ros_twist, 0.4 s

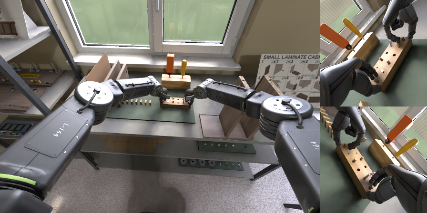R 695 -121 793, 0 0 -100, 94 34 0, 20, tips 13 23 104, 20 56 105, 5 56 106, -8 34 56, -18 33 50. L 697 29 792, 0 0 -100, -94 35 0, 20, tips 13 -23 105, 20 -56 106, 5 -56 105, -8 -34 56, -18 -32 50. Base. Head 4 47. Camera 134 5 1350, 68 5 -73, 7 -100 0

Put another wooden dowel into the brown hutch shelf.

right_twist: {linear: {x: 0.000, y: 0.000, z: 0.000}, angular: {x: 0.00, y: 0.00, z: 0.00}}
right_gripper: {position: 0.008}
right_thumb: {thumb_x: 0.000, thumb_y: 0.016, thumb_z: 0.000}
right_index: {index_x: -0.002, index_y: -0.015, index_z: 0.000}
right_middle: {middle_x: 0.000, middle_y: -0.019, middle_z: -0.002}
right_ring: {ring_x: 0.000, ring_y: 0.000, ring_z: 0.000}
right_little: {little_x: 0.000, little_y: 0.000, little_z: 0.000}
left_twist: {linear: {x: 0.000, y: 0.000, z: 0.000}, angular: {x: 0.00, y: 0.00, z: 0.00}}
left_gripper: {position: 0.005}
left_thumb: {thumb_x: 0.000, thumb_y: -0.019, thumb_z: 0.000}
left_index: {index_x: 0.000, index_y: 0.023, index_z: -0.002}
left_middle: {middle_x: 0.000, middle_y: 0.019, middle_z: 0.000}
left_ring: {ring_x: 0.000, ring_y: 0.000, ring_z: 0.000}
left_little: {little_x: 0.000, little_y: 0.000, little_z: 0.000}
cmd_vel: {linear: {x: 0.000, y: 0.000}, angular: {z: 0.000}}
head: {pan: 0.00, tilt: 0.00}
